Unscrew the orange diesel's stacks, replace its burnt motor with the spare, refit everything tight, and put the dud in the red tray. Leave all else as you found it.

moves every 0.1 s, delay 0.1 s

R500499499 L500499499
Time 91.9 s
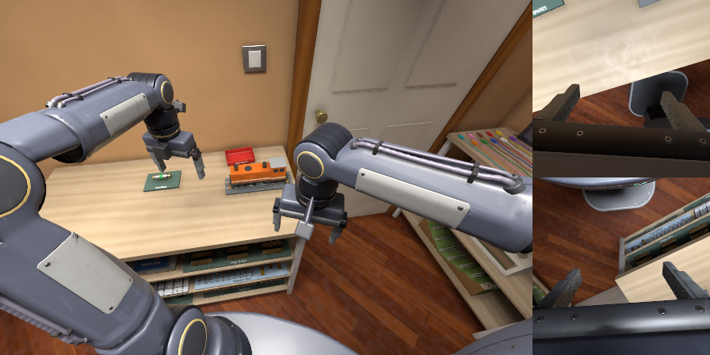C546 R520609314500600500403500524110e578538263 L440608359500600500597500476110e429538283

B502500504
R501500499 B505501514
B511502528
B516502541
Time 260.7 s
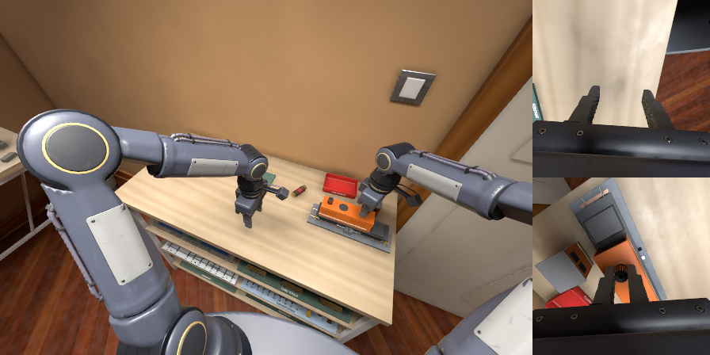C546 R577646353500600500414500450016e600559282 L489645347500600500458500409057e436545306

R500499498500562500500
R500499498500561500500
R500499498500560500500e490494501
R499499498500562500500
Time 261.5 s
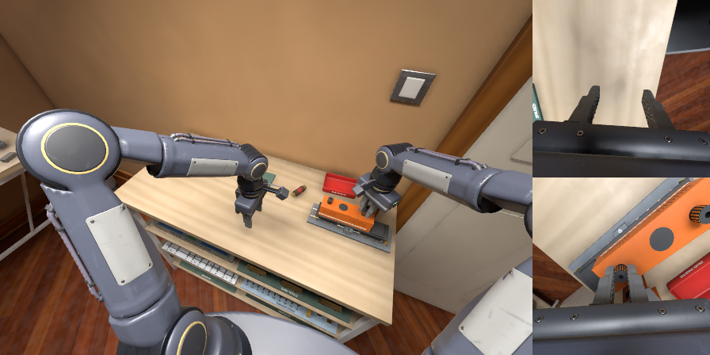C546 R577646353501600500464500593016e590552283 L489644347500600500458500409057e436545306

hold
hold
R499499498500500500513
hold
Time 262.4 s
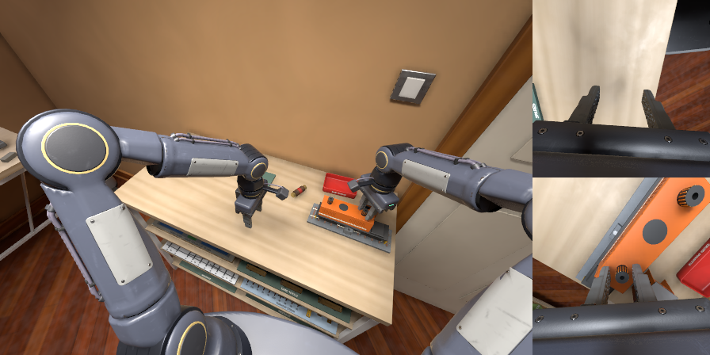C546 R577645352500600500470500595029e590552283 L489644347500600500458500409057e436545306

R501477501500494501540
R505472506500477500533
R509477511500459500500
R513487515500450500500e514514509
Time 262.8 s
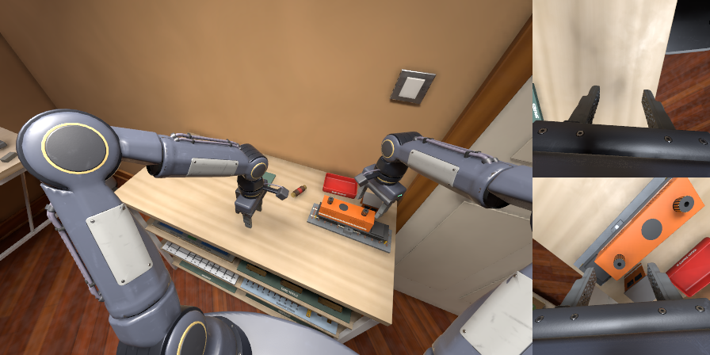C546 R579636355500600500442500581075e591552281 L489644347500600500458500409057e436545306

R515498517500447500500
R515505517500446500500
R513507516500447500500
R512509515501447500500
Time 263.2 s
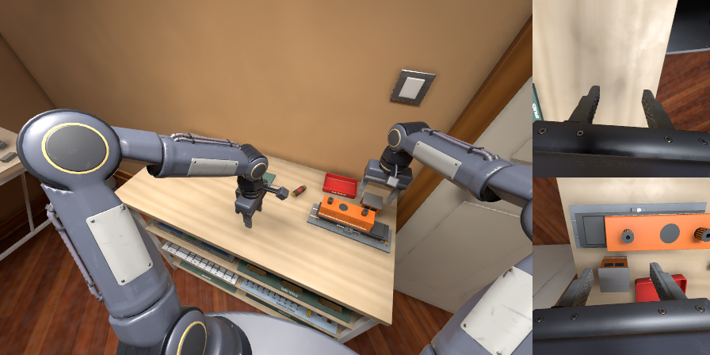C546 R585637362499600499402500518076e596560287 L489645347500600500458500409057e436545306

R512512515501447500500
R513514515501446499500
R512515514500447499500e511525514
R510517512500450500500
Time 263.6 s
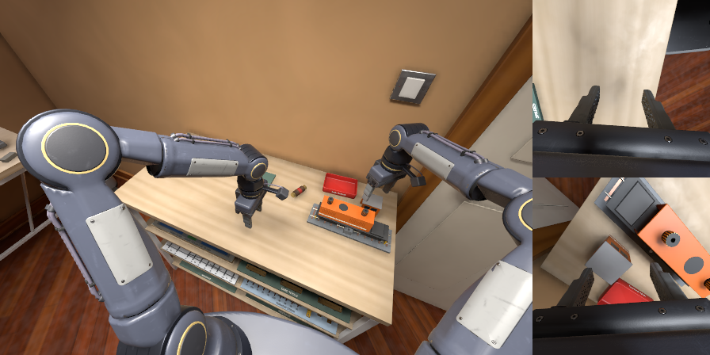C546 R590643369500600500418500443076e601569293 L489645347500600500458500409057e436545306

R509518510500457500500
R506517508501466500500
R503513504501478500500
R501507501501488500500
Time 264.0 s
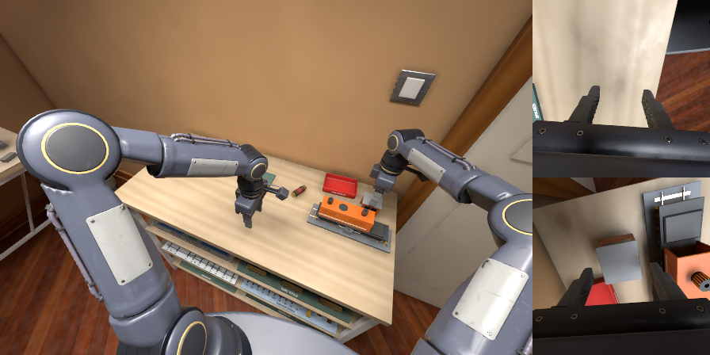C546 R593650372499600500455500411076e603576296 L489645347500600500458500409057e436545306

hold
hold
hold
hold
R500511498
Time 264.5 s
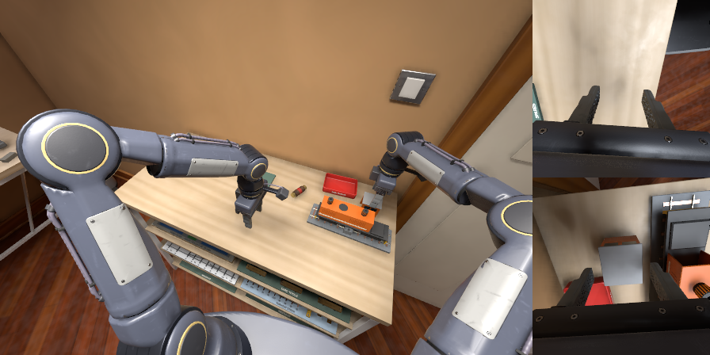C546 R593651373500600500458500409076e603576296 L489645347500600500458500409057e436545306

R500522498
R500526499
R499521499
R499512499
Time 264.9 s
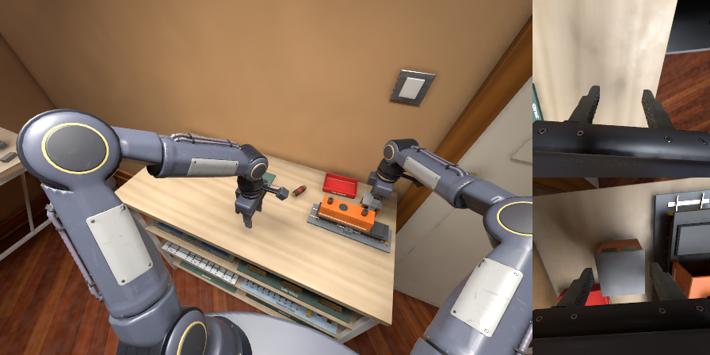C546 R593659372500600500458500409076e604580297 L489645347500600500458500409057e436545306

hold
R500499499
R500498499500501500476
hold
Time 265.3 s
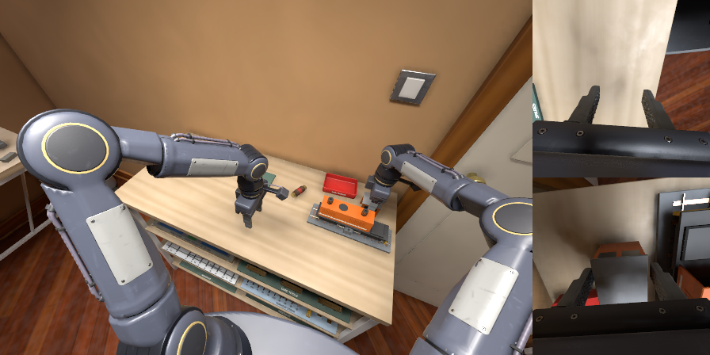C546 R593661372500600500458500409076e604580298 L489645347500600500458500409057e436545306

hold
hold
hold
hold
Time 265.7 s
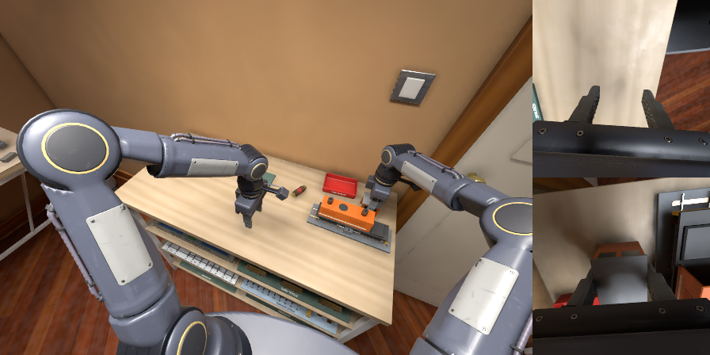C546 R593661372500600500457500410059e604580298 L489645347500600500458500409057e436545306

hold
R500499499500500499490
hold
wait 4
R499487499
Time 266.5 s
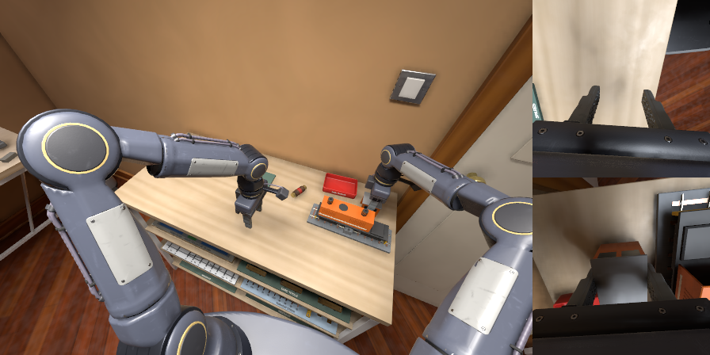C546 R593661372500600500457500410059e604580298 L489645347500600500458500409057e436545306

R499473499
R499459496e498486492
R498450492
R497449484
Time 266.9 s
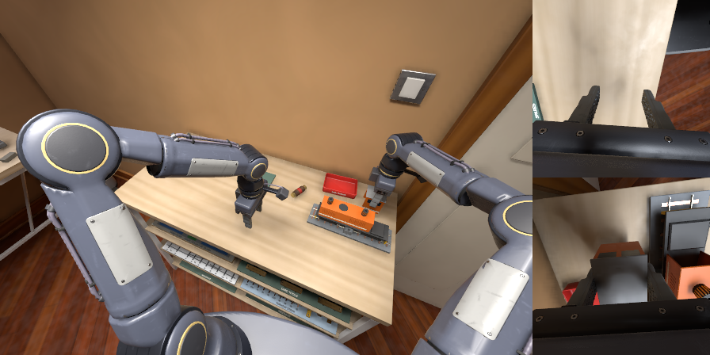C546 R593646371500600500457500410059e603573294 L489645347500600500458500409057e436545306

R495452476
R494460465500499501500
R492471458
R492490457499500500500
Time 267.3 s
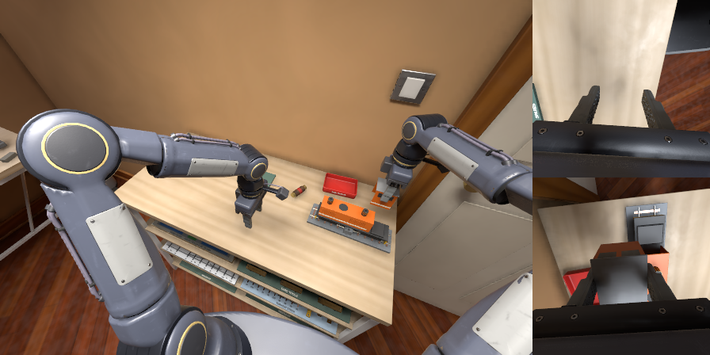C546 R591629358500600501458501409059e603561280 L489645347500600500458500409057e436545306

R493507462e505487472
R495517476
R498517489
R499511496
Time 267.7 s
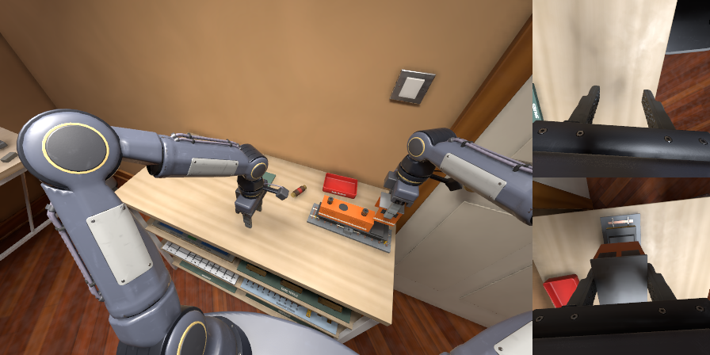C546 R589634347500600500458500409059e605557273 L489645347500600500458500409057e436545306

hold
hold
hold
R500508500
R500518500
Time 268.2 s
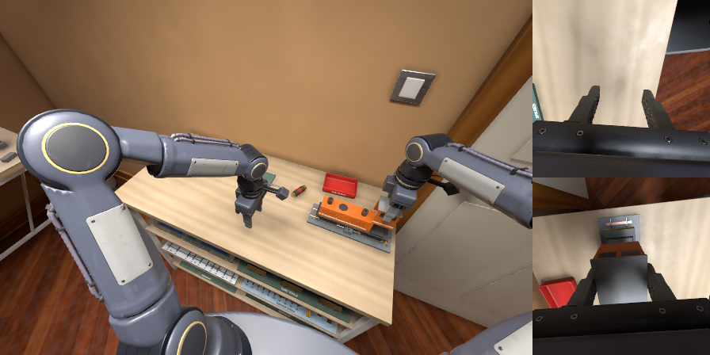C546 R589635347500600500458500409059e605558273 L489645347500600500458500409057e436545306

R500525499
R500525499
R499521499
R499517499
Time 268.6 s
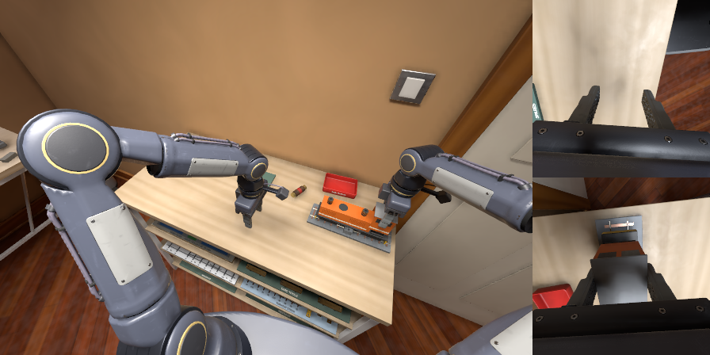C546 R589646347500600499458500409059e607561276 L489645347500600500458500409057e436545306

R500510499
hold
hold
R499499499500500500517
